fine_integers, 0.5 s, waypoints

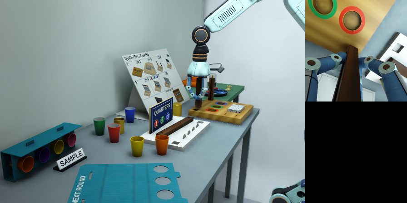R 471 132 91, -1 0 -100, 9 100 0, 10, tips 0 -26 146, 6 5 144, -5 5 145. Base. Camera 139 1308 398, 40 -88 -26, -91 -42 1
47143,13168,9099,-1484,-31322,0,1038,0,-2563,14632,551,461,14441,-491,463,14460,0,0,0

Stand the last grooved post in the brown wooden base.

48188,13626,7930,-1761,-31309,2,1200,0,-271,13537,-1704,-942,12556,1703,-1036,12567,4,0,0
